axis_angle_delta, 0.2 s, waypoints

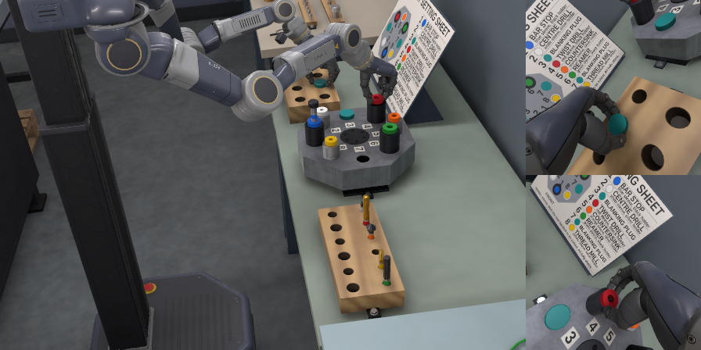R 652 81 930, 0 0 -100, 90 43 0, 26, tips 13 27 124, 24 68 125, 6 67 125, -10 43 56, -22 42 51. L 544 346 852, -1 0 -100, -91 41 0, 34, tips 15 -20 125, 24 -70 126, 6 -69 126, -10 -40 66, -21 -39 59. Base. Camera 302 -1462 1820, 2 81 -58, 99 -8 -9

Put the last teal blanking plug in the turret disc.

right position: 0.0 0.0 -0.4; rotation: 0.92 -0.25 -0.29 0.1; gripper: 1.1; thumb: 0.5 3.4 -1.4; index: -0.3 -2.0 -0.7; middle: -0.1 -1.7 -0.8; ring: 0.0 0.0 0.0; little: 0.0 0.0 0.0
left position: 0.0 0.0 0.0; rotation: 0.55 0.81 0.19 0.1; gripper: 1.7; thumb: 0.4 -4.0 -1.5; index: -0.2 2.0 -0.6; middle: -0.1 1.9 -0.8; ring: 0.0 0.0 -0.3; little: 0.1 0.0 -0.3
base: 0.0 0.0 0.0
